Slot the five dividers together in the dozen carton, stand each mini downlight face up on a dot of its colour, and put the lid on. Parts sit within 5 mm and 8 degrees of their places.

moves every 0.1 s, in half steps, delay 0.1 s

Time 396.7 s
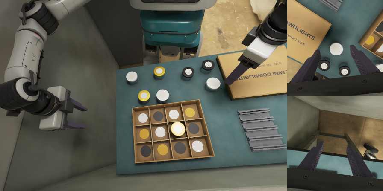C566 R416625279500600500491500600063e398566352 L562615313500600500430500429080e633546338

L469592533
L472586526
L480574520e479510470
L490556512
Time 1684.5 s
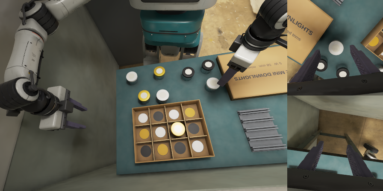C566 R416625279500600500491500600063e398566351 L559624316501600500436500423080e632546335

L478574518e479514468
L488556510
L494538504
L498520502e502520494
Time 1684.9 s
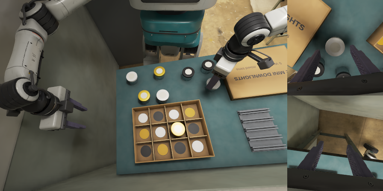C566 R416625279500600500491500600063e398566351 L555639320501600500436500423080e626549328

Le506512500
hold
hold
L504484494
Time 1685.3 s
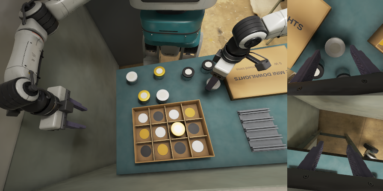C566 R416625279500600500491500600063e398566351 L555641320500600500436500423080e626551327

L510466490
L518446486
L524430482
L530414475
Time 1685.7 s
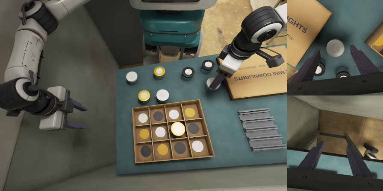C566 R416625279500600500491500600063e398566352 L558632318500600500436500423080e629550331

L532406473
L530412475e514484528
L526426480e510482522
L518444486
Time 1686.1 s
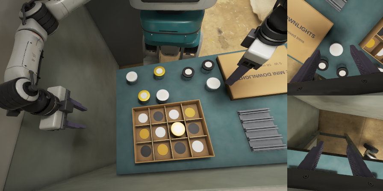C566 R416625279500600500491500600063e398566352 L564613312499600500436499423080e634548339

L512464490
L506482494
hold
hold
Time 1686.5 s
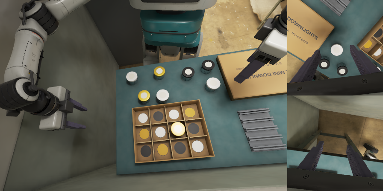C566 R416625279500600500491500600063e398566352 L566606310500600500436500423080e635546340

hold
L494516506
L486534512
L478554518
L470570525
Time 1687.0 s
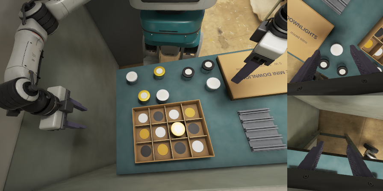C566 R416625279500600500491500600063e398566352 L565609312500600500436500423080e634547339

L466584529e484506472
L466592529e473506464
L470586525e475508464
L478574516
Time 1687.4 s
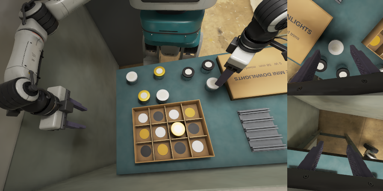C566 R416625279500600500491500600063e398566351 L558627317501600500436500423080e630548333

L488556510
L494538506
L498520500
hold
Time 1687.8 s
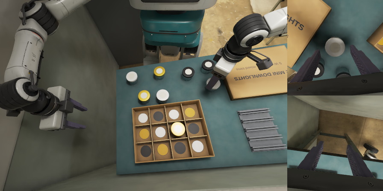C566 R416625279500600500491500600063e398566351 L555640320500600500436500423080e626551327

L500500500
hold
L500496500
L506484496
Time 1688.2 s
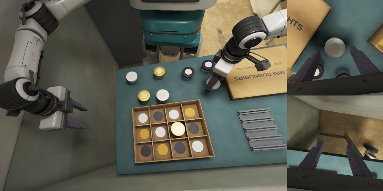C566 R416625279500600500491500600063e398566352 L555641320500600500436500423080e626551327

L510468492
L518448486
L524430480
L530414475e527484540
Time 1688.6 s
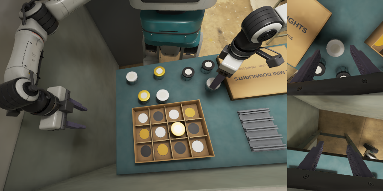C566 R416625279500600500491500600063e398566352 L558632318500600500436500423080e629550331

L532406473e521482536
L528412476e516486528
L526426480e508490518
L520444484e504492510
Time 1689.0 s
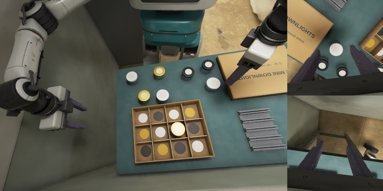C566 R416625279500600500491500600063e398566352 L564613312499600500436499423080e634547339

L512462490e502492506
L506482496
hold
L500502500500500500500
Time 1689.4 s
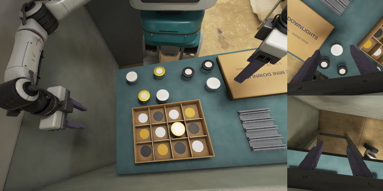C566 R416625279500600500491500600063e398566352 L566606310500600500436500423080e635546341

hold
L498504500
L492514504
L486530510
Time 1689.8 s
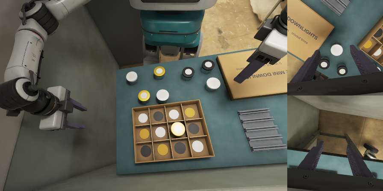C566 R416625279500600500491500600063e398566351 L566606310500600500436500423080e635546340

L478552518
L470572525
L466586529e482504472
L466590529e477504466
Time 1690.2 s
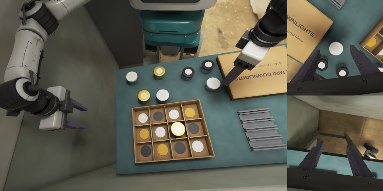C566 R416625279500600500491500600063e398566351 L561619315500600500436500423080e633547337

L470584525e477510464
L478574518e475514466
L488556510
L494540504
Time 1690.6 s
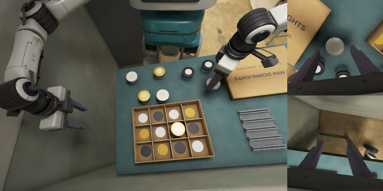C566 R416625279500600500491500600063e398566351 L555637320501600500436500423080e627549329

L498520500
L500506500
hold
hold
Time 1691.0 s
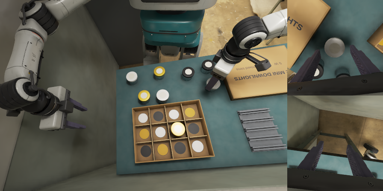C566 R416625279500600500491500600063e398566351 L555641320500600500436500423080e626551327

L504484494
L510466490
L518446486
L524430482
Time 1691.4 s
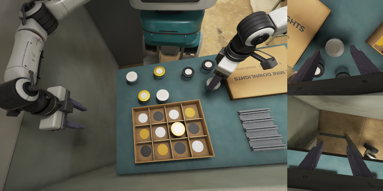C566 R416625279500600500491500600063e398566352 L556636318500600500436500423080e628550329

L530414475
L532406473e521482536
L530412475
L526424480
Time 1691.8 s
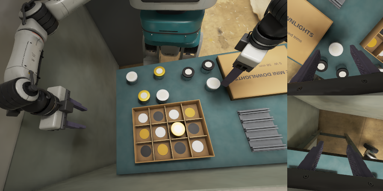C566 R416625279500600500491500600063e398566352 L563617313499600500436499423080e634548337

L518446484
L512464490
L506482496
hold
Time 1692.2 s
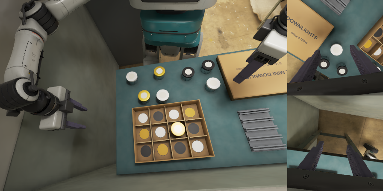C566 R416625279500600500491500600063e398566352 L566606310499600500436500423080e635546340

hold
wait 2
L494516504
L486532510
L478552518
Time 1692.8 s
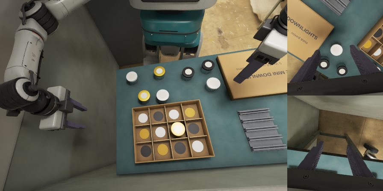C566 R416625279500600500491500600063e398566352 L566607311500600500436500423080e635546340

L470570525e488500482
L466586529
L466592529
L472586524
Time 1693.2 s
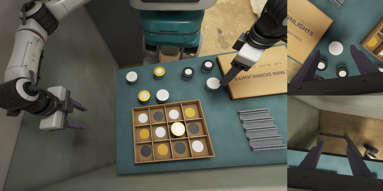C566 R416625279500600500491500600063e398566351 L560622315500600500436500423080e632547335

L478574518
L486556510e482510476
L494538506
L498518502
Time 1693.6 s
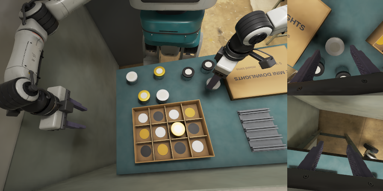C566 R416625279500600500491500600063e398566351 L555638320500600500436500423080e626550328

L500506500
hold
hold
L506484496
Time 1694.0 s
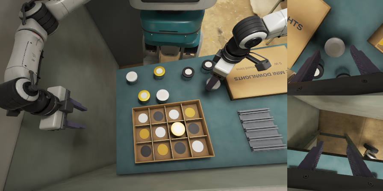C566 R416625279500600500491500600063e398566351 L555641320500600500436500423080e626551327

L512466490
L516446484
L524430480
L530414475
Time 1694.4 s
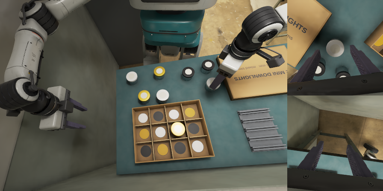C566 R416625279500600500491500600063e398566352 L558632317500600500436500423080e629550331

L532406473e521484536
L528412478e512480528
L524424480
L520444484
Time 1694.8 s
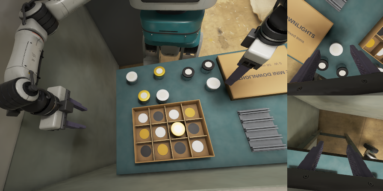C566 R416625279500600500491500600063e398566352 L564613312499600500436499423080e634547339

L514464490
L506484496
L502496498
hold
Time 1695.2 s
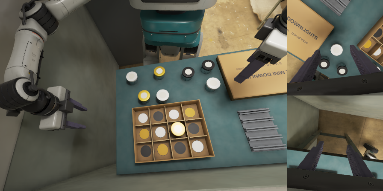C566 R416625279500600500491500600063e398566352 L566606310500600500436500423080e635546341

hold
L494516506
L486534512
L478554518
L470570523
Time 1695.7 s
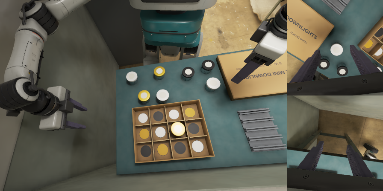C566 R416625279500600500491500600063e398566352 L565609311500600500436500423080e635546340

L464584527e479500470
L464592529
L472586524
L480574518
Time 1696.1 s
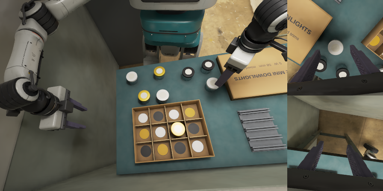C566 R416625279500600500491500600063e398566351 L558627317500600500436500423080e630547333

L488556510
L494538506
L498520502
hold
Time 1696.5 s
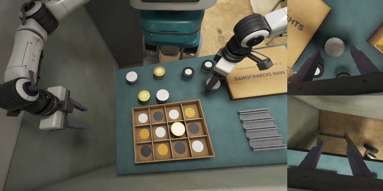C566 R416625279500600500491500600063e398566351 L555640320500600500436500423080e626551327

hold
hold
hold
L504484496
L510466490e512486518
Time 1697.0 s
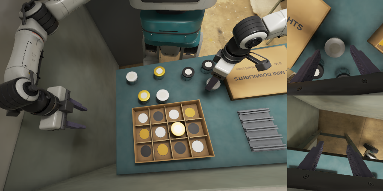C566 R416625279500600500491500600063e398566352 L555641320500600500436500423080e626551327

L518446486e516484528
L524430482e525486536
L530416475e527488540
L532406473
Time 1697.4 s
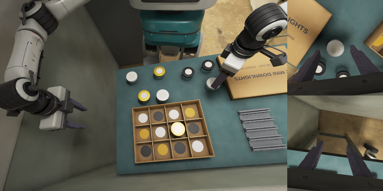C566 R416625279500600500491500600063e398566352 L558630317500600500436500423080e631548333

L530412475
L526426480
L518446484
L512464490
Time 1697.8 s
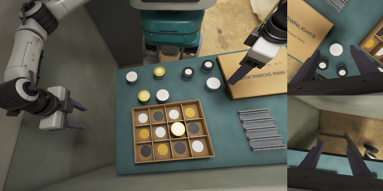C566 R416625279500600500491500600063e398566352 L565611312499600500436499423080e635547340

L506482496
L502494498
hold
hold
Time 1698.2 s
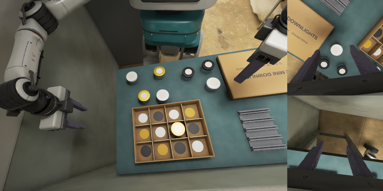C566 R416625279500600500491500600063e398566352 L566606310500600500436500423080e635546340

L494516504
L488534512
L478554518e492500488
L470570525e486498480
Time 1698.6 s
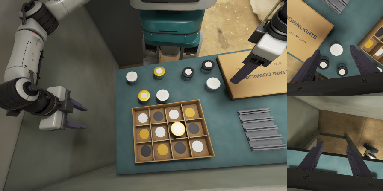C566 R416625279500600500491500600063e398566352 L564611312500600500436500423080e635546340

L466584529
L466592529
L470586525
L478574518
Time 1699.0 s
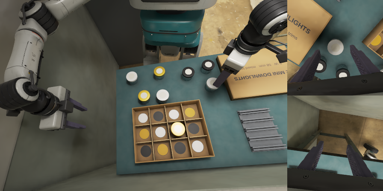C566 R416625279500600500491500600063e398566352 L557630318500600500436500423080e630547333

L488556510
L494538504
L498520502
L500506500500500500500
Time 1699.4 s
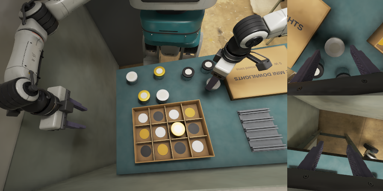C566 R416625279500600500491500600063e398566351 L555641320500600500436500423080e626551327

hold
hold
hold
L506484496
L512466492
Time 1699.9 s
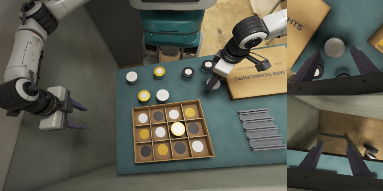C566 R416625279500600500491500600063e398566352 L555640320500600500436500423080e626551327

L518448486
L522430480
L528414476
L532406473
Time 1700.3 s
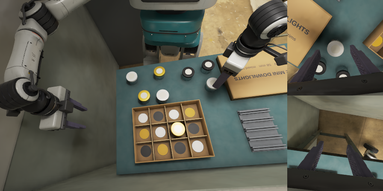C566 R416625279500600500491500600063e398566352 L559627316500600500436500423080e631549333

L530412475e514484528
L526426480e508484520
L520444486e502488512
L512464490
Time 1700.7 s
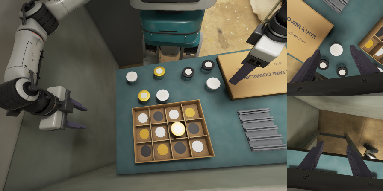C566 R416625279500600500491500600063e398566352 L565609311499600500436500423080e635547340

L506482494
hold
hold
hold
L494516506
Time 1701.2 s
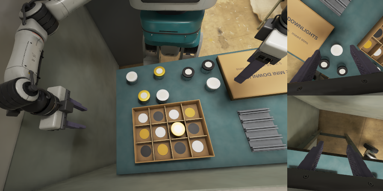C566 R416625279500600500491500600063e398566351 L566606310500600500436500423080e635546340

L486534512
L478554518
L470570525
L466584529
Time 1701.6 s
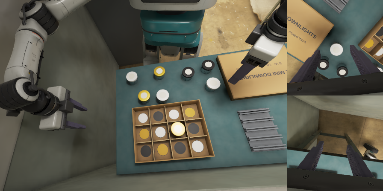C566 R416625279500600500491500600063e398566351 L564613313500600500436500423080e634547338

L464592529e475504464
L470586525e473506464
L478574518e477512468
L488556510
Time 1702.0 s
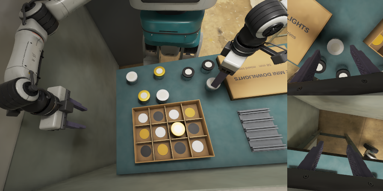C566 R416625279500600500491500600063e398566351 L557632318501600500436501423080e628548331

L496538504
L498520500
hold
hold
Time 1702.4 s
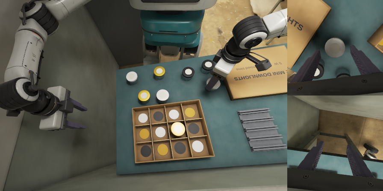C566 R416625279500600500491500600063e398566351 L555641320500600500436500423080e626551327

hold
hold
L506484496
L512466492
L518448486
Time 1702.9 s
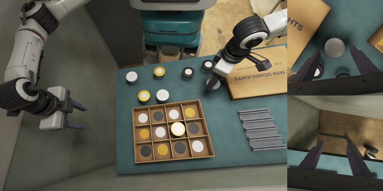C566 R416625279500600500491500600063e398566351 L555640319500600500436500423080e627551328

L522430480
L528414476e525484538
L532406473e521482536
L530412475e514484528
